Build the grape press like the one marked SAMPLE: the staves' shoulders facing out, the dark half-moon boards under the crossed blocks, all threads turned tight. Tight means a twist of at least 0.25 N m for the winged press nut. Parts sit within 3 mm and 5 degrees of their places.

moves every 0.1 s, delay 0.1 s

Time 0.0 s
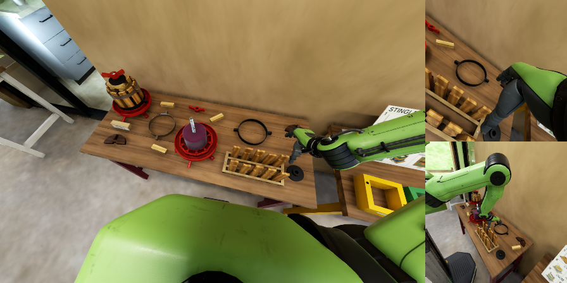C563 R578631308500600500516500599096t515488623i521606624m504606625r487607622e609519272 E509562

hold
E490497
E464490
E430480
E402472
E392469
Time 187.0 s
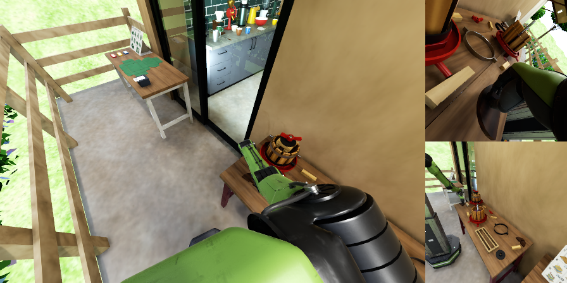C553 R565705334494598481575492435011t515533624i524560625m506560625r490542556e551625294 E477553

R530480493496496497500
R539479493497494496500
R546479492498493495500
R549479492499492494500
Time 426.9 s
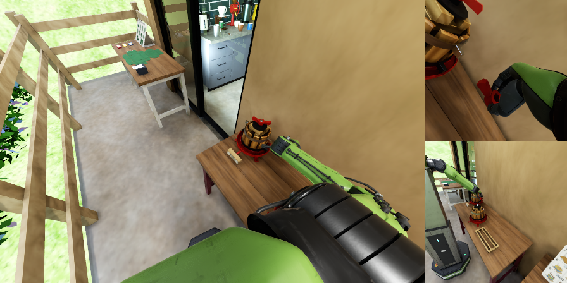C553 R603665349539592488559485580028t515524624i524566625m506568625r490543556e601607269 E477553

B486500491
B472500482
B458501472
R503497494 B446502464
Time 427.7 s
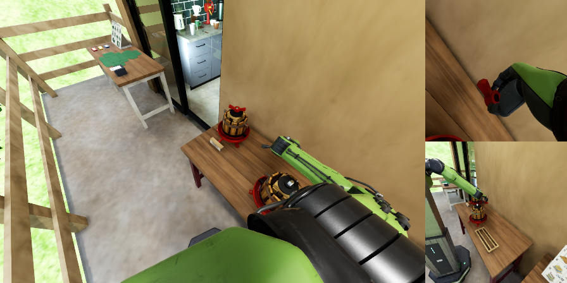C553 R603665349539592489559485579028t515524624i524566625m506568625r490543556e603606265 E477553

B454502470
R498500502 B466501478
B481501489
R496500504
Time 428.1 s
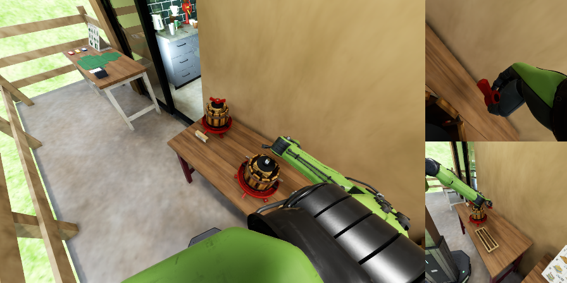C553 R603665350538592489559485579028t515524624i524566625m506568625r490543556e601606270 E477553

hold
hold
hold
hold
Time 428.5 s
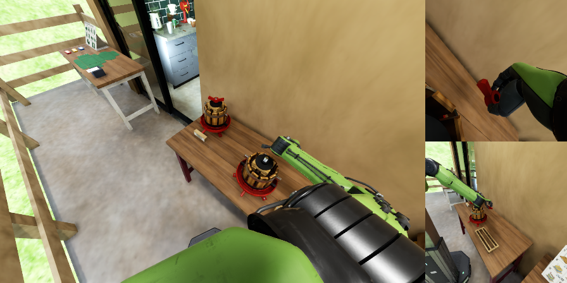C553 R603665349539592488559485580028t515524624i524566625m506568625r490543556e602606268 E477553

R500498498 B500500500
R499494500e500495500
R498487502e500487500
R499480501e500480500
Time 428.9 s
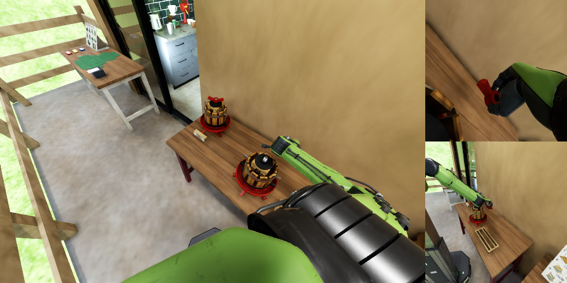C553 R603664349539592489559485579028t515524624i524566625m506568625r490543556e601605269 E477553

R500479499e500479500
R501484498e500484500
R500493499
hold
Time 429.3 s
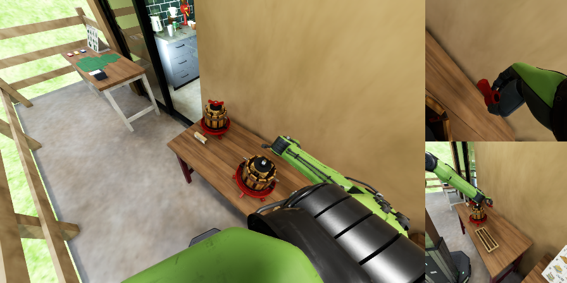C553 R603664349539592489559485579028t515524624i524566625m506568625r490543556e602606269 E477553

hold
hold
hold
R492494500500496500500
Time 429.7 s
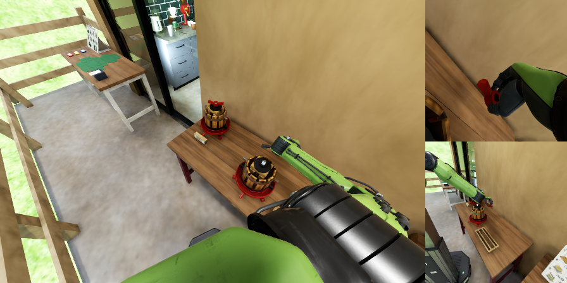C553 R603665349539592489559485579028t515524624i524566625m506568625r490543556e601606269 E477553

R485490500501492500500
R477486500501489500500
R471483498501486500500
R466480496501484501500
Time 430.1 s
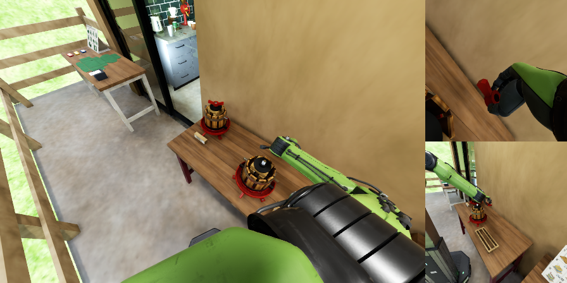C553 R597660349539592494549484586028t515524624i524566625m506568625r490543556e604604268 E477553

R463480493501482501500
R462481490500482501500
R461482487500482501500
R462485482499483501500
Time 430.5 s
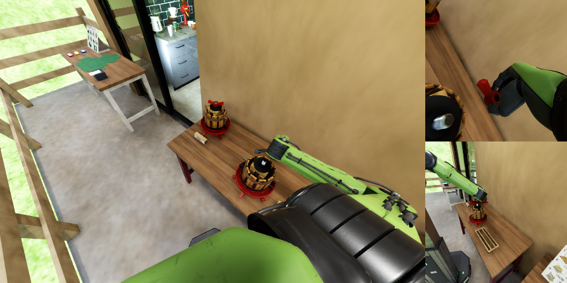C553 R582652347539592505526484595028t515524624i524566625m506568625r490543556e607599266 E477553

R464488478498483501500
R470495475497486501500
R477501476496489501500
R487510483496494502500
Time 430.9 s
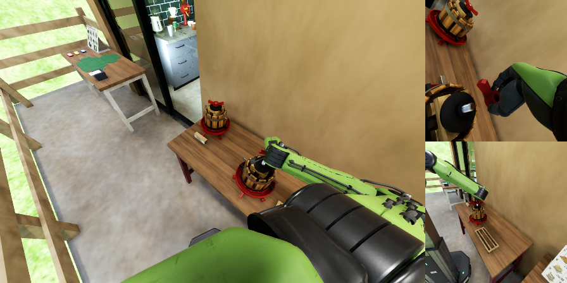C553 R569648338536593511505487599028t515524624i524566625m506568625r490543556e609598263 E477553

R494516493496497502500
R499513498
R499505500
hold
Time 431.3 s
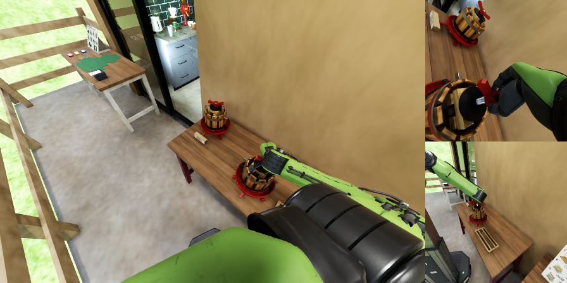C553 R566653335534594508501491600028t515524624i524566625m506568625r490543556e608601260 E477553

hold
R500498500500502500500
R500497501500505501500
R500497501500506501500
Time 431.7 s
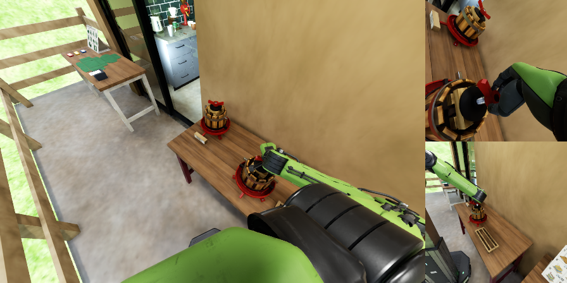C553 R566653336534594508503491600028t515524624i524566625m506568625r490543556e607602260 E477553

R499497501500506501500
R499497501499506500500i498491498m501492498
R499497501499506501500
R499497500500506501500
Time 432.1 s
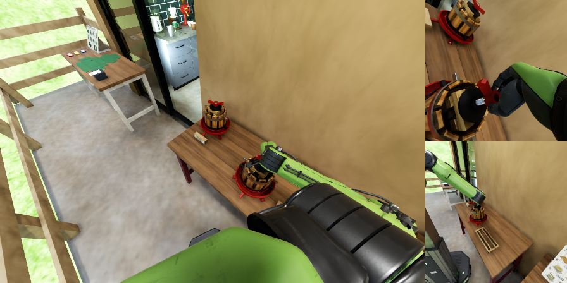C553 R566652336533594504512492599028t515524624i524566626m507569625r490543556e603606260 E477553

R499497500500505501500
hold
hold
hold
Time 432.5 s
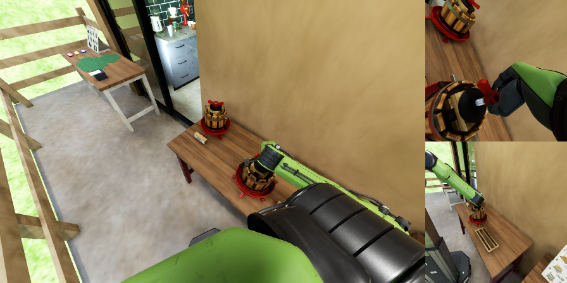C553 R566651336532595502517492598028t515524624i524566626m507569626r490543556e602608261 E477553

R500493500500500499500
R499489501501500498500
R499491501
R499496500
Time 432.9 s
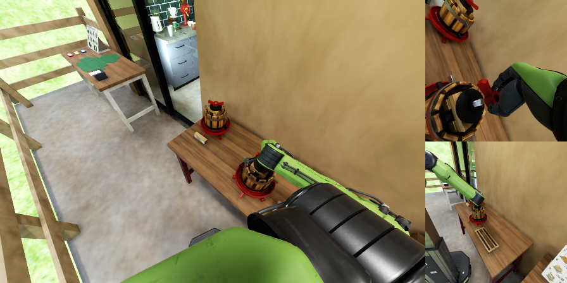C553 R566649336534594503517491598028t515524624i524566626m507569626r490543556e602607262 E477553

hold
hold
R500500499t502518495i498491497m499492497
R500505500e499505500
R499513500e499514500
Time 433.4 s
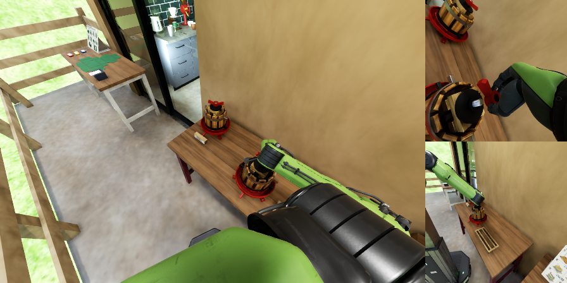C553 R566649336534594503517491598028t515524624i523566625m507568625r490543556e603607262 E477553

R499520500e499522500
R499522499e499524500
R499520500e499522500
R499513499e499515500
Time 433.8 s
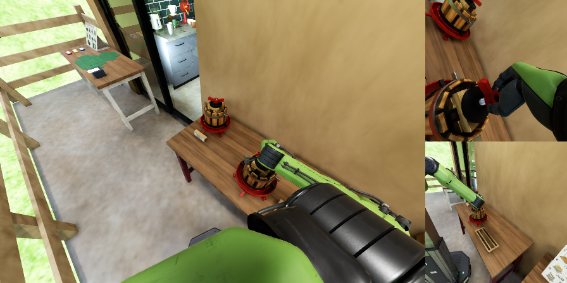C553 R566649336534594503517491598028t516524624i523567625m506568625r490543556e602607262 E477553

hold
hold
Rt501516496m500491497
hold
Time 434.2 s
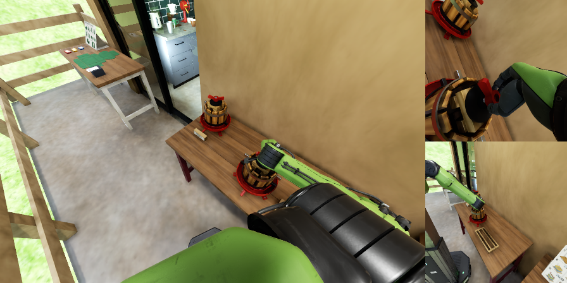C553 R566648336534594503517491598029t515524624i523567625m507569625r490543556e602608262 E477553

hold
R500500500t500509498i499494498m500495498
Rt500501500i500499500m500499500
Rt500499500i500501500m500501500
Rt500498500i500503500m500503500
Rt500497500i500504500m500504500
Rt500493500i500509500m500507500r500499502
Rt500493500i500508500m500507500r500499505
Rr500497506
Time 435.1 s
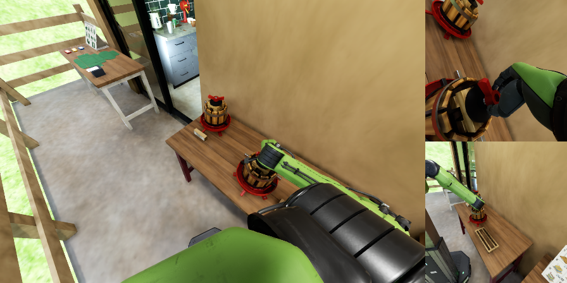C553 R566648336534594503517491598041t515519624i523574626m507575626r490542557e602607262 E477553

Rm500502500r500498506
Rr500499505
hold
Rr500500502
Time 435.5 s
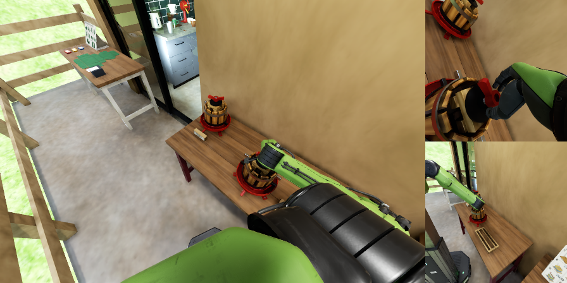C553 R566648336534594503517491598048t515515624i523578625m507579626r490540564e602607262 E477553

hold
Rr500500501
hold
R500496499500500499500
R499489499501500498500
R499481500502501498500
